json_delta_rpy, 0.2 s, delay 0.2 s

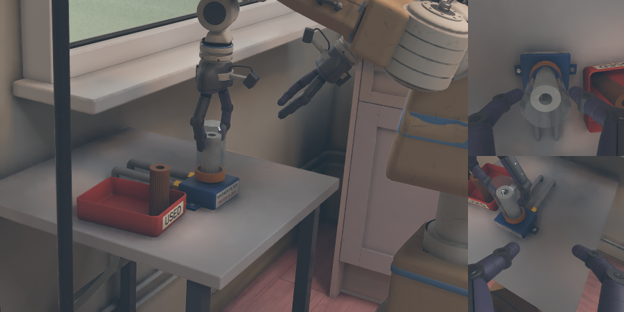R 386 -44 166, 61 34 -72, 49 -87 0, 66, tips 0 -41 146, 0 41 147. L 458 97 120, 0 0 -100, -7 100 0, 57, tips 0 37 146, 0 -36 146. Base. Camera -257 1225 585, 48 -81 -35, -85 -53 6

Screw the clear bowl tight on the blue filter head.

{"right": {"grip": 0.53}, "left": {"grip": 0.40, "thumb": {"thumb_x": 0.0, "thumb_y": -5.2, "thumb_z": 0.0}, "index": {"index_x": 0.0, "index_y": 4.9, "index_z": -0.1}}}
